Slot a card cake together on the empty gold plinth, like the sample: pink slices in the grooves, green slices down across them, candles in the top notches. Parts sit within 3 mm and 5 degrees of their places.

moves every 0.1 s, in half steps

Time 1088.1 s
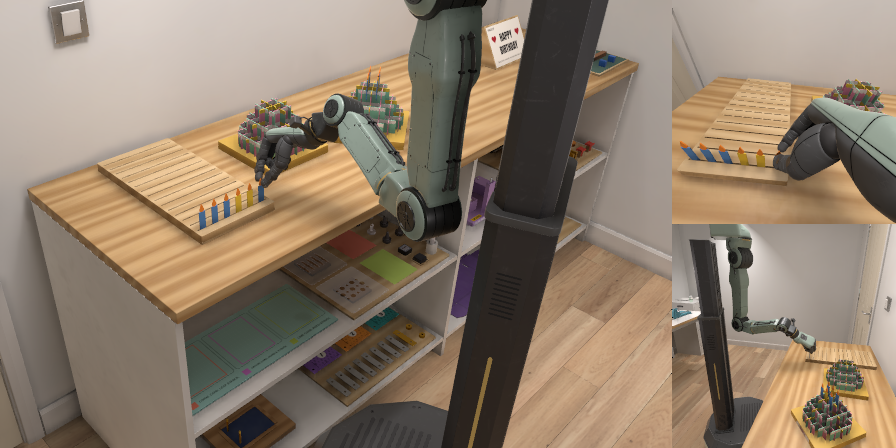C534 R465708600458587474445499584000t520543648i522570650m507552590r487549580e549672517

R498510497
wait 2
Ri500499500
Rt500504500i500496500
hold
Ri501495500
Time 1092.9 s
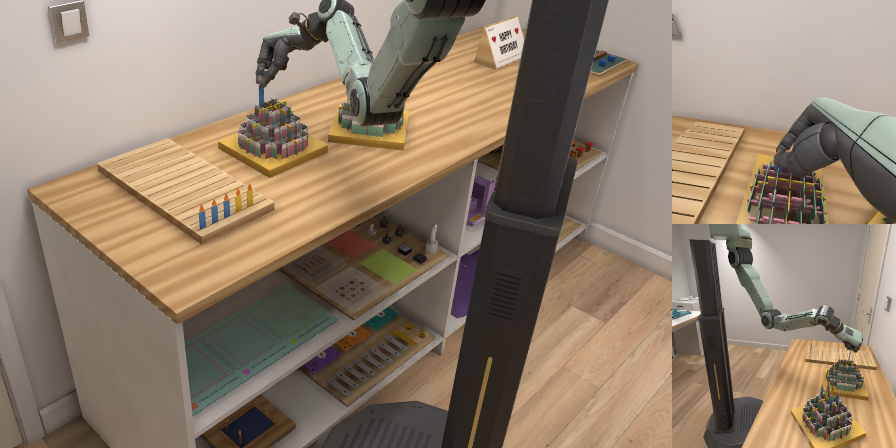C534 R458676672459586471441499580000t520547649i522564650m508553581r487550572e527650587

R500520500
R500524500
R500522500
R500522500
R500518500
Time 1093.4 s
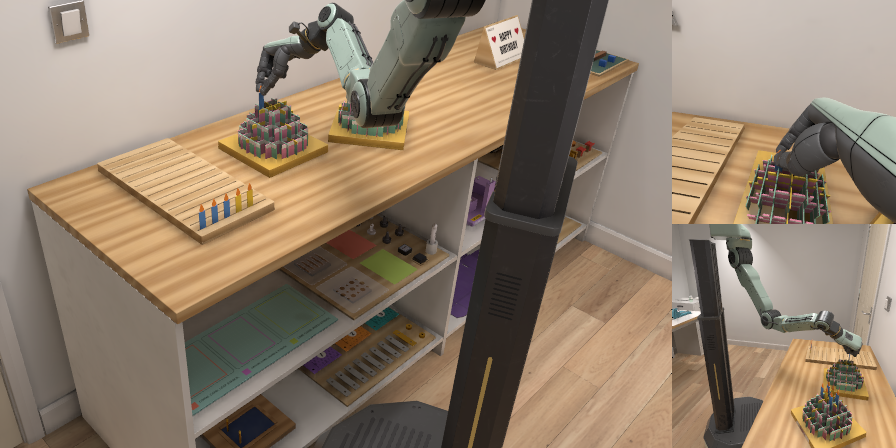C534 R458682672459586471440499580000t520547649i522564650m508553581r487550572e527651586

R500510500
hold
hold
hold
Rt501502499i500498499
Rt501500500i500499500
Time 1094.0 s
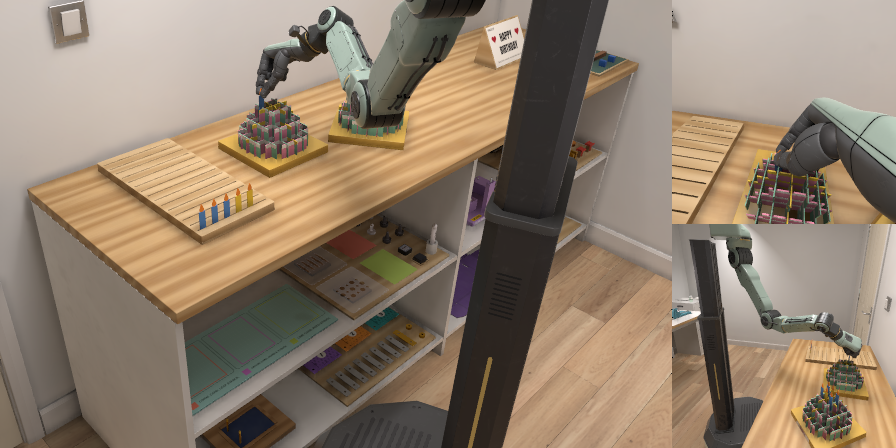C534 R458684672459586471440499580000t520547649i522564650m508553581r487550572e527651586

Rt500499500i500501500
Rt500499500
Rt500499500i500501500
Rt500499500i500501500
Rt500497500i500503500
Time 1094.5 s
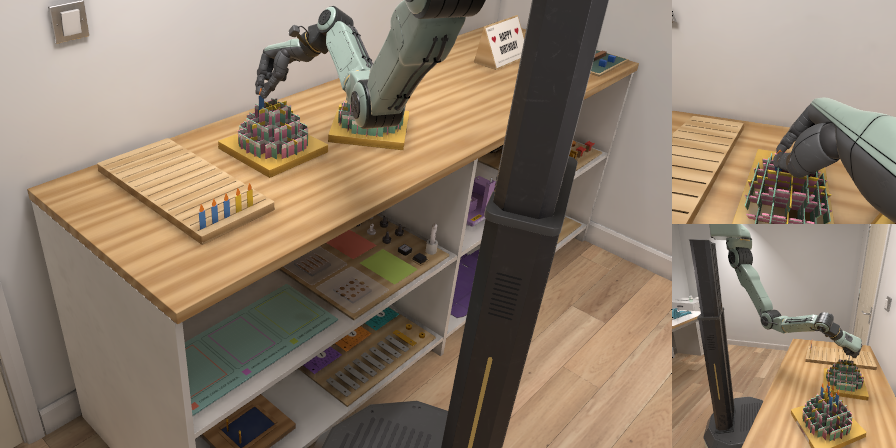C534 R458684672459586471440499580000t520545649i522566651m508553581r487550572e527651586

hold
Rt500498500i499503500m500500504r500499504
Rm500501504r500499506
Rm500501505r500499506
Rm500500503r500500504
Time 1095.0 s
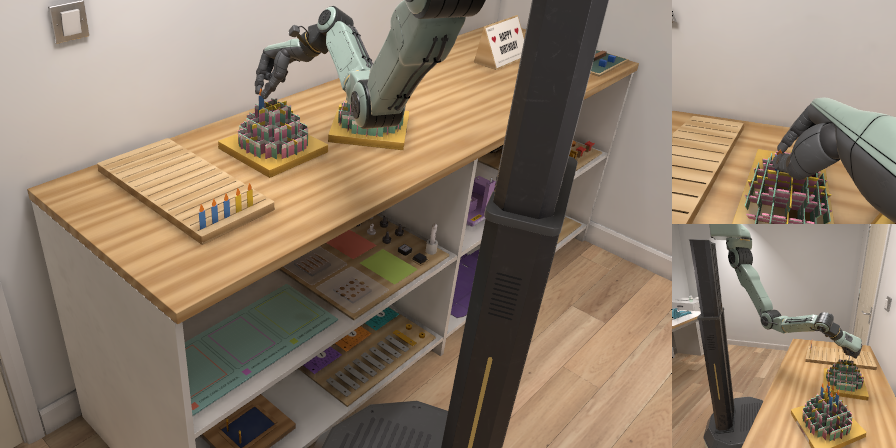C534 R458684672459586471440499580000t520543649i521569651m508553585r487548577e527651586

Rm500500503
Rm500500502r500500502
Rm500500502
R500488500m500499502
R500470500
R501456487
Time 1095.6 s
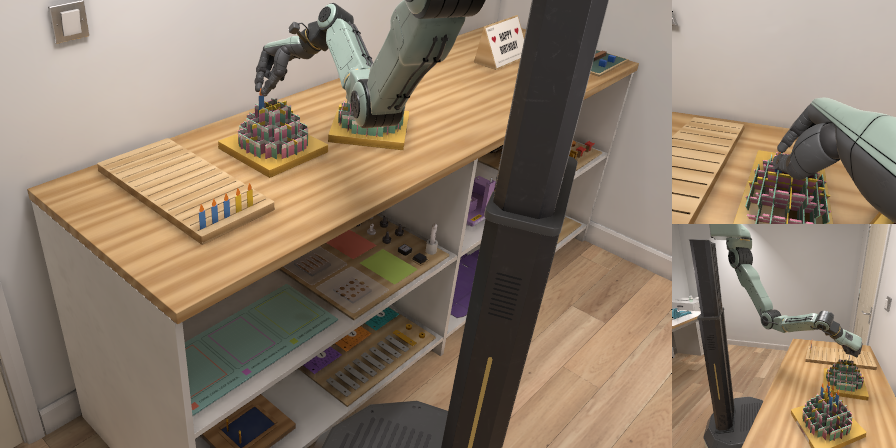C534 R458681672459586471440499580000t520543649i521569651m508552589r487548580e527651586

R501454466
R502470438500502500500
R503496416
R504518403
R503526401497502499500
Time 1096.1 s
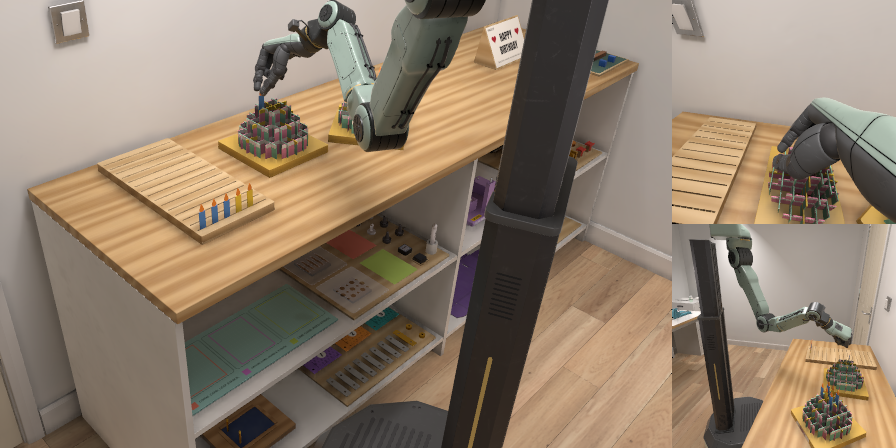C534 R459676655459587472442498581000t520543649i521569651m508552589r487548580e529660572

R501528402
R502528404
R504530403500500500500
R504528403500502500500
R504528403
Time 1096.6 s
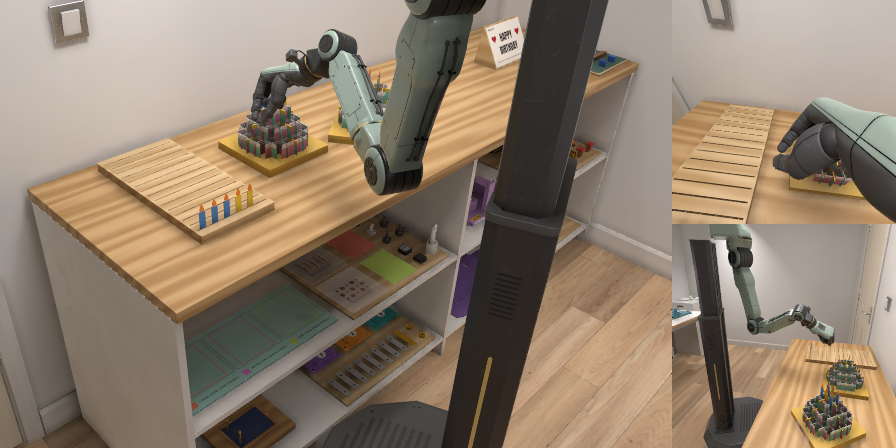C534 R461683628458587473444498583000t520543649i521569651m508552589r487548580e536670548

R504528406498502501500
R504530406
R504532406
R503536416497500499500
R503544433497502499500
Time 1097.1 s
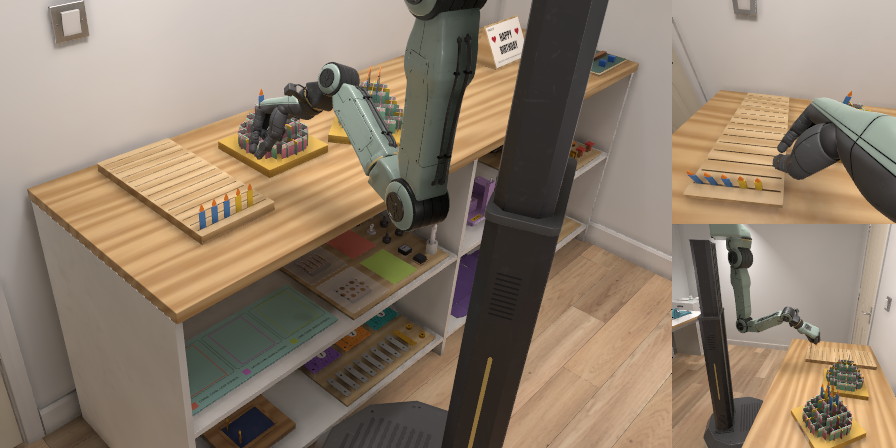C534 R462692602458587474445499584000t520543649i521569651m508552589r487548580e546673524

R502544457
R500538483500500500500
R499526498
hold
hold
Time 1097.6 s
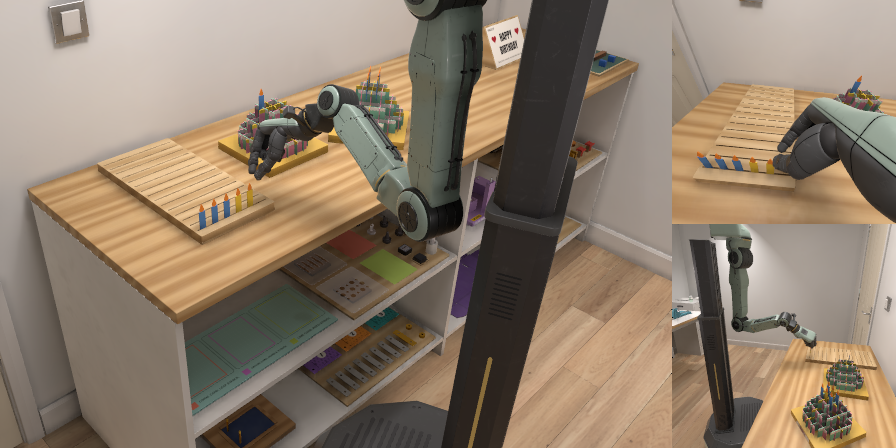C534 R462700597458587473446499584000t520543649i521569651m508552589r487548580e550672517

hold
R497510495
R492522491
R488530489
R488530489
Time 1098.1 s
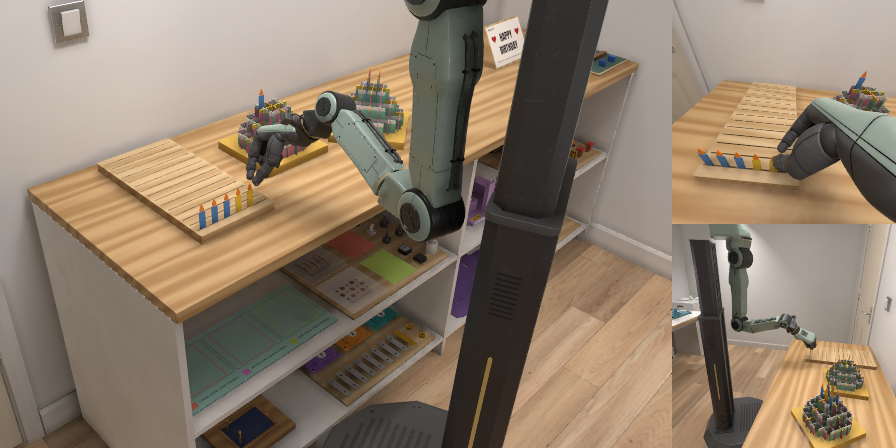C534 R460704595458587473446499584000t520543649i521569651m508552589r487548580e551672517

R490524490
R493516493
R498508497
hold
R500500500
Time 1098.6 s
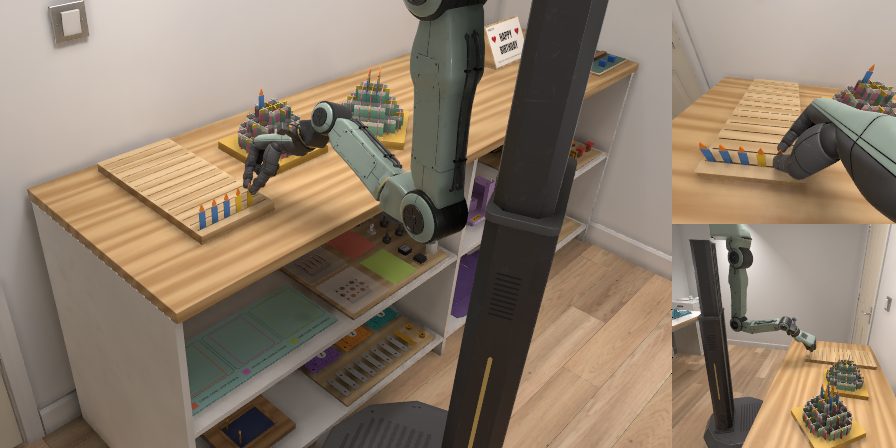C534 R459708594458587474446499584000t520543649i521569651m508552589r487548580e552672516

Rt500502500i501497500
Rt500505500i501494500
Ri501494500
Rt500505500i501495499
R500498500t500501500i500496499
